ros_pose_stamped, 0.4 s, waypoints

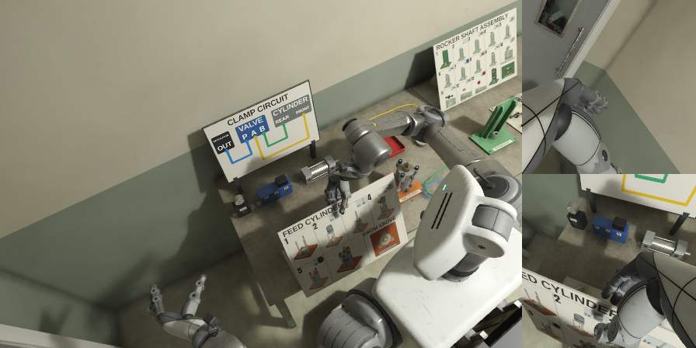R 382 -3 1072, -42 49 -76, 86 -5 -51, 36, tips 14 24 134, 25 77 135, 6 77 135, -11 77 131. L 390 495 1231, 89 -32 -32, -34 -94 1, 104, tips 9 10 133, 25 -112 135, 6 -113 135, -11 -113 131. Base. Camera 28 326 1990, 55 -18 -82, -54 -83 -17
right_pose: {position: {x: 0.3821, y: -0.0033, z: 1.0719}, orientation: {x: -0.724, y: -0.599, z: 0.008, w: 0.343}}
right_gripper: {position: 0.0362}
right_thumb: {thumb_x: 0.0142, thumb_y: 0.0244, thumb_z: 0.1342}
right_index: {index_x: 0.0248, index_y: 0.0768, index_z: 0.1353}
right_middle: {middle_x: 0.0064, middle_y: 0.0768, middle_z: 0.1355}
right_ring: {ring_x: -0.0112, ring_y: 0.0774, ring_z: 0.1312}
left_pose: {position: {x: 0.3902, y: 0.4955, z: 1.2310}, orientation: {x: 0.801, y: -0.137, z: 0.574, w: 0.102}}
left_gripper: {position: 0.1037}
left_thumb: {thumb_x: 0.0088, thumb_y: 0.0099, thumb_z: 0.1331}
left_index: {index_x: 0.0249, index_y: -0.1125, index_z: 0.1348}
left_middle: {middle_x: 0.0065, middle_y: -0.1125, middle_z: 0.1353}
left_ring: {ring_x: -0.0114, ring_y: -0.1133, ring_z: 0.1313}
base: {forward: 0.0000, left: 0.0000, turn_left: 0.000}

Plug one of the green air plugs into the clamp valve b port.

right_pose: {position: {x: 0.4348, y: -0.0088, z: 1.1644}, orientation: {x: -0.724, y: -0.599, z: 0.008, w: 0.343}}
right_gripper: {position: 0.0365}
right_thumb: {thumb_x: 0.0145, thumb_y: 0.0245, thumb_z: 0.1345}
right_index: {index_x: 0.0248, index_y: 0.0773, index_z: 0.1358}
right_middle: {middle_x: 0.0064, middle_y: 0.0767, middle_z: 0.1356}
right_ring: {ring_x: -0.0111, ring_y: 0.0768, ring_z: 0.1314}
left_pose: {position: {x: 0.3903, y: 0.4956, z: 1.2309}, orientation: {x: 0.801, y: -0.138, z: 0.574, w: 0.101}}
base: {forward: 0.0000, left: 0.0001, turn_left: 0.000}
